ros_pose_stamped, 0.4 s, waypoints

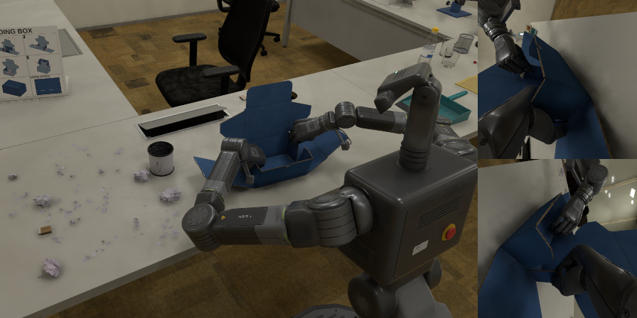R 572 -100 77, 58 -1 -82, 15 98 9, 0, tips 14 39 124, 17 51 125, 6 45 63, -10 43 56, -22 42 51. L 571 95 27, 49 -5 -87, 7 100 -2, 32, tips 15 -23 125, 21 -70 125, 4 -70 125, -13 -71 122, -28 -73 109. Base. Camera -370 760 963, 66 -43 -61, -51 -86 6
right_pose: {position: {x: 0.5717, y: -0.0999, z: 0.0774}, orientation: {x: 0.087, y: 0.949, z: 0.020, w: 0.301}}
right_gripper: {position: 0.0000}
right_thumb: {thumb_x: 0.0144, thumb_y: 0.0393, thumb_z: 0.1235}
right_index: {index_x: 0.0169, index_y: 0.0506, index_z: 0.1254}
right_middle: {middle_x: 0.0065, middle_y: 0.0447, middle_z: 0.0629}
right_ring: {ring_x: -0.0102, ring_y: 0.0428, ring_z: 0.0561}
right_little: {little_x: -0.0220, little_y: 0.0419, little_z: 0.0511}
left_pose: {position: {x: 0.5708, y: 0.0948, z: 0.0267}, orientation: {x: 0.032, y: 0.966, z: -0.017, w: 0.254}}
left_gripper: {position: 0.0320}
left_thumb: {thumb_x: 0.0149, thumb_y: -0.0230, thumb_z: 0.1245}
left_index: {index_x: 0.0210, index_y: -0.0698, index_z: 0.1253}
left_middle: {middle_x: 0.0040, middle_y: -0.0702, middle_z: 0.1253}
left_ring: {ring_x: -0.0128, ring_y: -0.0715, ring_z: 0.1219}
left_little: {little_x: -0.0280, little_y: -0.0726, little_z: 0.1093}
base: {forward: 0.0000, left: 0.0000, turn_left: 0.000}

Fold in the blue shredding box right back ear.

right_pose: {position: {x: 0.5721, y: -0.1007, z: 0.0711}, orientation: {x: 0.089, y: 0.952, z: 0.015, w: 0.292}}
right_thumb: {thumb_x: 0.0221, thumb_y: 0.0650, thumb_z: 0.1116}
right_index: {index_x: 0.0216, index_y: 0.0239, index_z: 0.1114}
right_middle: {middle_x: 0.0065, middle_y: 0.0448, middle_z: 0.0628}
right_ring: {ring_x: -0.0106, ring_y: 0.0423, ring_z: 0.0557}
right_little: {little_x: -0.0213, little_y: 0.0410, little_z: 0.0518}
left_pose: {position: {x: 0.5931, y: 0.0931, z: 0.0187}, orientation: {x: 0.032, y: 0.966, z: -0.017, w: 0.258}}
left_gripper: {position: 0.0339}
left_thumb: {thumb_x: 0.0148, thumb_y: -0.0209, thumb_z: 0.1248}
left_index: {index_x: 0.0216, index_y: -0.0702, index_z: 0.1253}
left_middle: {middle_x: 0.0041, middle_y: -0.0704, middle_z: 0.1253}
left_ring: {ring_x: -0.0128, ring_y: -0.0714, ring_z: 0.1220}
left_little: {little_x: -0.0278, little_y: -0.0725, little_z: 0.1093}
